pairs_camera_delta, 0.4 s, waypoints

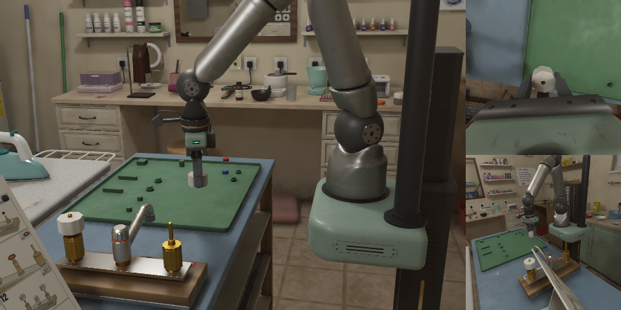R -84 55 1183, 3 95 32, -8 -32 94, 45. Base. Camera 538, -3 -95 -32

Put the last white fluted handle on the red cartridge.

position x=-13 y=+11 z=-125 rotation rx=-0.9 ry=-24.2 rz=-8.0 grip=-10 | base forward=+0 left=+0 turn_left=+0.0
